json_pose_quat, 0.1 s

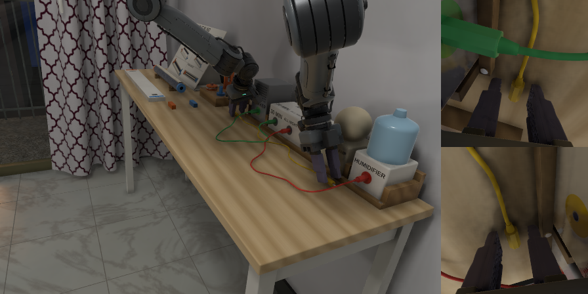R 391 -164 22, 12 -43 -90, 99 -2 14, 32. L 402 335 22, 16 42 -89, -98 2 -17, 32. Base. Camera -188 -661 415, 43 80 -43, 89 -44 7
{"right": {"position": [0.391, -0.164, 0.022], "rotation": [0.200, 0.707, 0.669, -0.108], "gripper": 0.032}, "left": {"position": [0.402, 0.335, 0.022], "rotation": [0.213, -0.695, 0.681, 0.091], "gripper": 0.032}, "base": [0.000, 0.000, 0.000]}

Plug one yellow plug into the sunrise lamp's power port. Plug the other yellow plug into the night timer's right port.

{"right": {"position": [0.391, -0.164, 0.021], "rotation": [0.199, 0.707, 0.670, -0.107]}, "left": {"position": [0.401, 0.336, 0.021], "rotation": [0.213, -0.694, 0.682, 0.091]}}
